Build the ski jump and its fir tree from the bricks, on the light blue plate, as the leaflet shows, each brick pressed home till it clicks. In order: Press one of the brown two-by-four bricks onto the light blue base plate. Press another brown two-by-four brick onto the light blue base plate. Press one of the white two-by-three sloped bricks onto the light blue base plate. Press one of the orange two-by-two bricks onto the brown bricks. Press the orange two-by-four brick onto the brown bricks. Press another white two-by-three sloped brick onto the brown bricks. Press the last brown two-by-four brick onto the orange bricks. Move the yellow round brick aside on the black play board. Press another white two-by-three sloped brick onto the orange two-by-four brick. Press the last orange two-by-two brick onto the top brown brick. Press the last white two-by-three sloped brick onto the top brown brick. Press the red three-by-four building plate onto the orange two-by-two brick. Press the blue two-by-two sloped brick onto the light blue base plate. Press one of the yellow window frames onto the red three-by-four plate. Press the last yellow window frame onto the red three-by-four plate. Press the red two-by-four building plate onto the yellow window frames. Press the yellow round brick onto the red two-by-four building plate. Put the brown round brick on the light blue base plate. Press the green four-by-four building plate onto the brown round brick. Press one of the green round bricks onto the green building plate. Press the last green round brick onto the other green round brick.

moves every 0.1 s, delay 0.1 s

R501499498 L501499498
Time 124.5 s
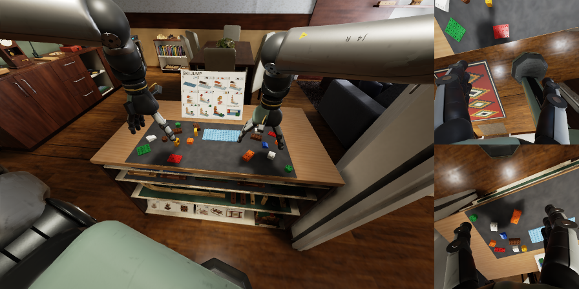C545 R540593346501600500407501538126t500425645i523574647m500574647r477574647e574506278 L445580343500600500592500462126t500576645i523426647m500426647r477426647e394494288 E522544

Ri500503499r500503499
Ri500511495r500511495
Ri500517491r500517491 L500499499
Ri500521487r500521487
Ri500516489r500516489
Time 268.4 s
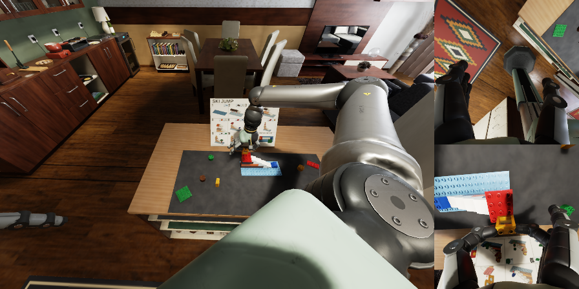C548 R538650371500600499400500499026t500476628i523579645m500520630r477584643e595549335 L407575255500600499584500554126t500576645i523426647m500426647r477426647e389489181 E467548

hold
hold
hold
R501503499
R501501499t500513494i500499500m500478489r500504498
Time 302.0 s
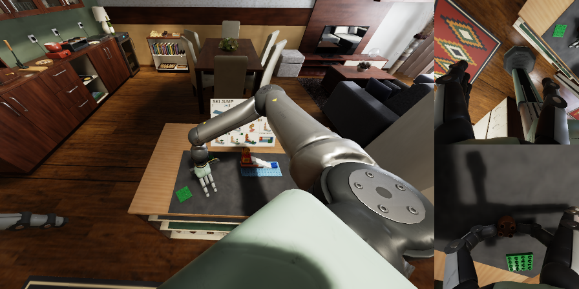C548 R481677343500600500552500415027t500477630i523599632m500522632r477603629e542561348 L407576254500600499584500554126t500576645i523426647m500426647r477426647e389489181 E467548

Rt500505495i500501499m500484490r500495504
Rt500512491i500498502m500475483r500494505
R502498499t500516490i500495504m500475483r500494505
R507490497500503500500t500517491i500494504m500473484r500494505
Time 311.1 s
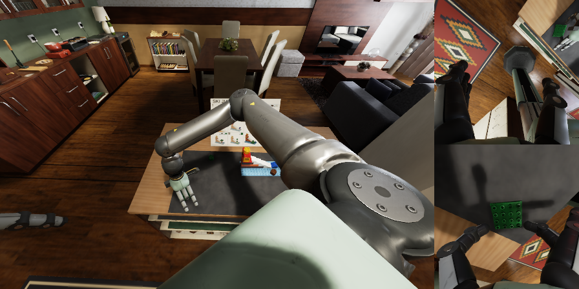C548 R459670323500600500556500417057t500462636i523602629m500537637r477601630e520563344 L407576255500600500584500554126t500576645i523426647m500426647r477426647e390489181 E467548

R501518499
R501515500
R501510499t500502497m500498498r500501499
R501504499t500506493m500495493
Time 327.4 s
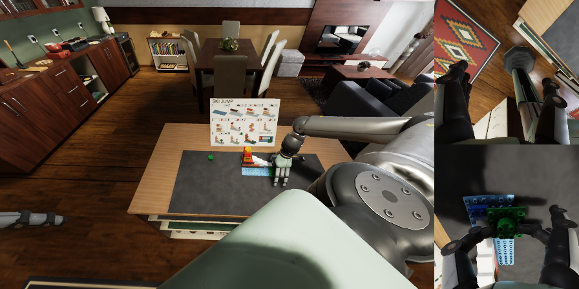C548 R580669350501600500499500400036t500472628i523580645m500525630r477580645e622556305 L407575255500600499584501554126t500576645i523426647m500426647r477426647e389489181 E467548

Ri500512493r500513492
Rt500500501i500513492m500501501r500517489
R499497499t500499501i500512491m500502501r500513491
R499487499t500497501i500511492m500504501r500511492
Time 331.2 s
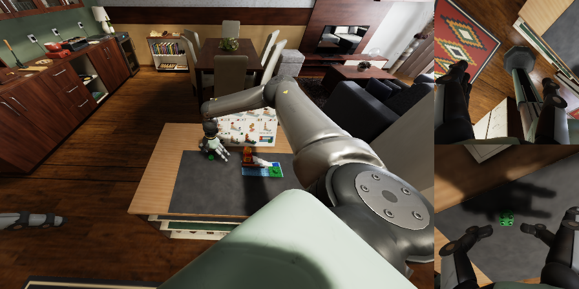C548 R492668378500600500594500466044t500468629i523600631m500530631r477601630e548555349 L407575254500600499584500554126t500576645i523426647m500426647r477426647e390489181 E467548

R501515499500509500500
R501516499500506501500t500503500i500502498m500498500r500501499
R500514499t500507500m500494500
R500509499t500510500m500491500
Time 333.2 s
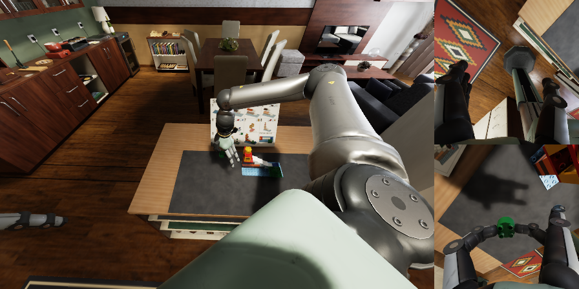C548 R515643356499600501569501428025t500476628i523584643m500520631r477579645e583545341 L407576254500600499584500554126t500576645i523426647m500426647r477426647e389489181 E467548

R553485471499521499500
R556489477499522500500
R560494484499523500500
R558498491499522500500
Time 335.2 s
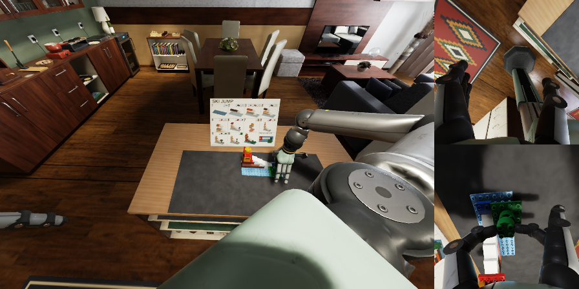C548 R580661351500600500495500400025t500477628i523584643m500520631r477578645e624553303 L407576255500600499584501554126t500576645i523426647m500426647r477426647e389489181 E467548

hold
hold
hold
R498499499
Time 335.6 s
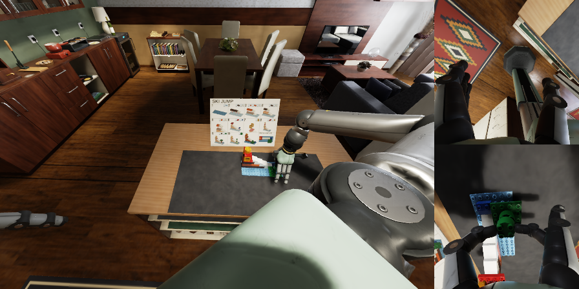C548 R580661351500600500495500400025t500477628i523584643m500520631r477578645e623553303 L407575255500600499584501554126t500576645i523426647m500426647r477426647e389489182 E467548

hold
hold
hold
R499500497500501500500
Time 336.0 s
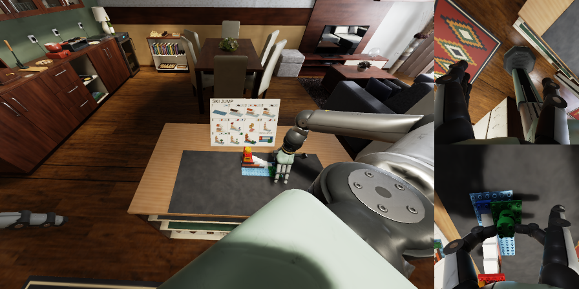C548 R580661351500600500495500400025t500477628i523584643m500520631r477578645e623553303 L407575255500600499584501554126t500576645i523426647m500426647r477426647e389489182 E467548

R500501497
R500502498500501500500
R501502499
R501501499
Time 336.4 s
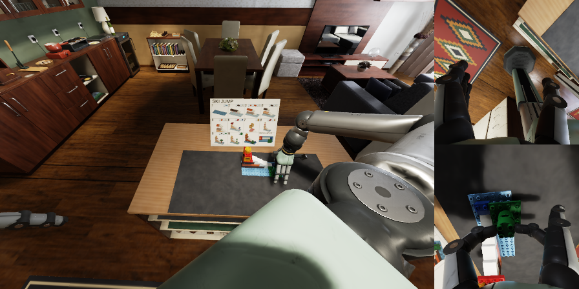C548 R580662350500600500494500400025t500477628i523584643m500520631r477578645e623554303 L407575255500600499584501554126t500576645i523426647m500426647r477426647e389489182 E467548

hold
R501500498
hold
hold
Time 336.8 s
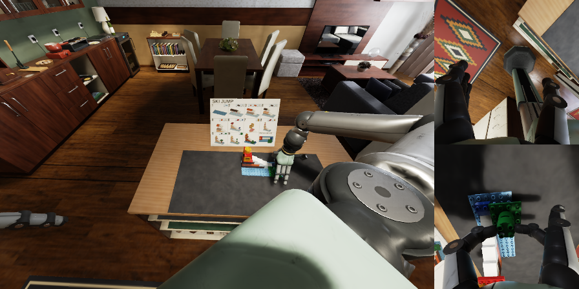C548 R580663350500600500494500400025t500477628i523584643m500520631r477578645e623553303 L407576255500600499584501554126t500576645i523426647m500426647r477426647e389489182 E467548

R500503498t500517492m500472481
R500506498
R500508499
R500508499
hold
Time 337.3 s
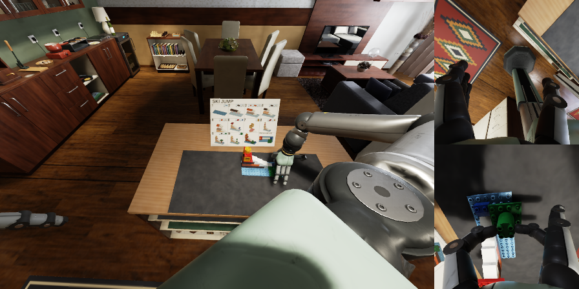C548 R580664351500600500494500400026t500476628i523584643m500520630r477578645e623554304 L407576255500600500584500554126t500576645i523426647m500426647r477426647e389489182 E467548

R501507498t500517492m500472483
hold
hold
R501503499
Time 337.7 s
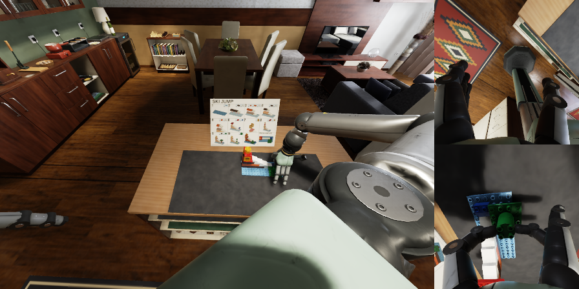C548 R580664351500600500494500400026t500476627i523584643m500520630r477578645e623554304 L407576255500600499584500554126t500576645i523426647m500426647r477426647e389489182 E467548

R501501499t500513495i500504498m500478489
R501500499t500505498i500501499m500492497
Rt500499500i500499500m500499500
Ri500499501m500500499
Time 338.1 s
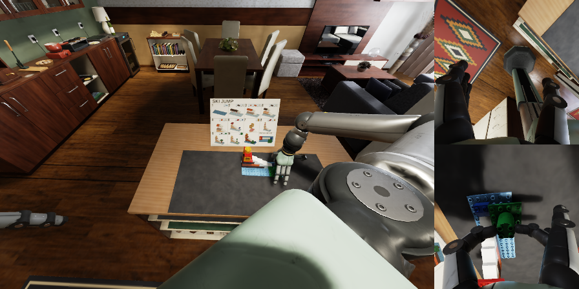C548 R580664350500600500494500400027t500476628i523584643m500520630r477578645e623553303 L407575255500600499584501554126t500576645i523426647m500426647r477426647e389489182 E467548

Rt500499500m500500499
Rt500499500m500501500
Rt500497500i500502499m500504500r500504498
Rt500495501i500503498m500506500
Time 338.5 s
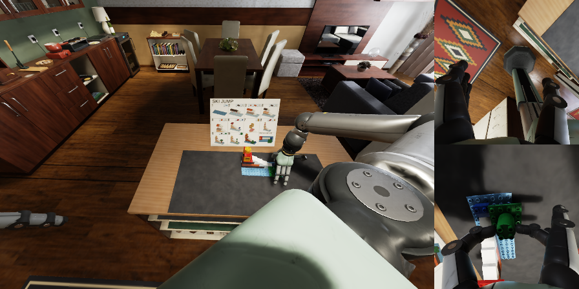C548 R580664350500600500494500400032t500473628i523586642m500523630r477580644e623553303 L407575255500600499584501554126t500576645i523426647m500426647r477426647e389489181 E467548

Rt500495500m500505500r500504498
Rt500498500i500507495r500511494
R499498499t500500501i500513491m500501501r500514492
R499490498t500498501i500511492m500503501r500513491
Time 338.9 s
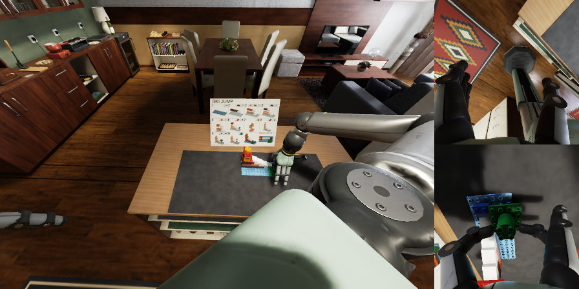C548 R580663350500600500494500400039t500470628i523592638m500527630r477593637e623553303 L407575255500600499584501554126t500576645i523426647m500426647r477426647e389489181 E467548

R500480498r500510493
R501466498i500504497r500504497
R501455498i500504497
R500450498i500504497m500501500r500504497
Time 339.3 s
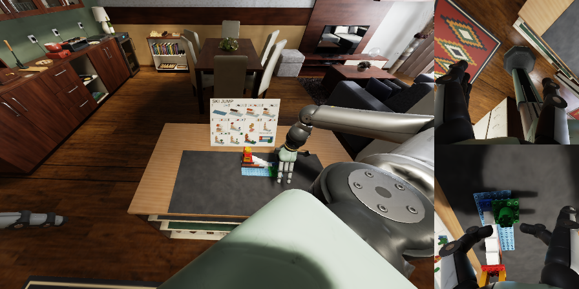C548 R580651350499600500494500400043t500469629i523596635m500529631r477598634e625552298 L407575255500600499584501554126t500576645i523426647m500426647r477426647e389489181 E467548

R500451498i500504496r500504496e503492494 Le500500502
R501462498i500504496r500504496e500489497
R500475499e499489500
R499488500500499499500i500506495e498491503
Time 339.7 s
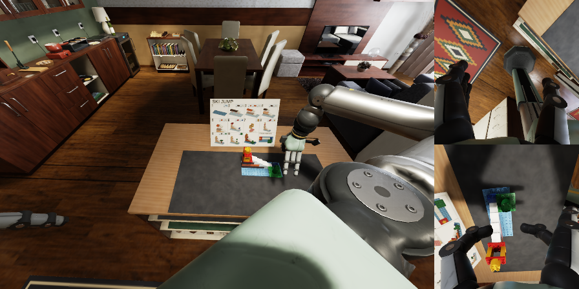C548 R580634350499600500494500400044t500468629i523597634m500530631r477599633e627548296 L407576255500600499584501554126t500576645i523426647m500426647r477426647e388489182 E467548

R500496498
R500498499500500500500
hold
hold
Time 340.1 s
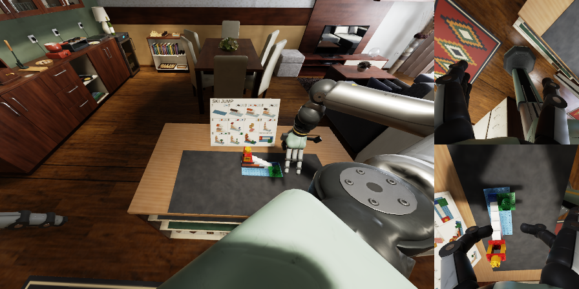C548 R580633350500600500494500400044t500468629i523602629m500530631r477599633e626547296 L407575255500600499584501554126t500576645i523426647m500426647r477426647e389489182 E467548

hold
hold
hold
hold
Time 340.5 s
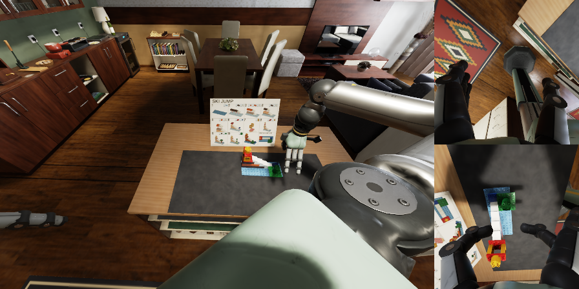C548 R580633350500600500494500400044t500468629i523603629m500530631r477599633e626547296 L407575255500600499584501554126t500576645i523426647m500426647r477426647e389489182 E467548

hold
hold
hold
hold
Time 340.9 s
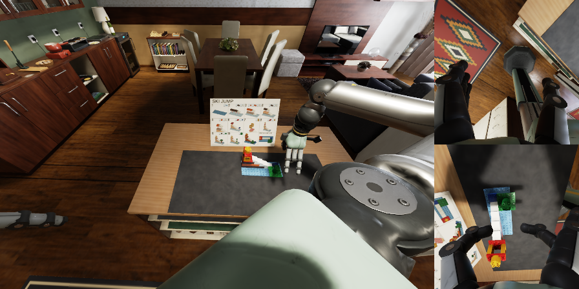C548 R580633350500600500494500400044t500468629i523603629m500530631r477599633e626547296 L407575255500600499584501554126t500576645i523426647m500426647r477426647e389489182 E467548

done
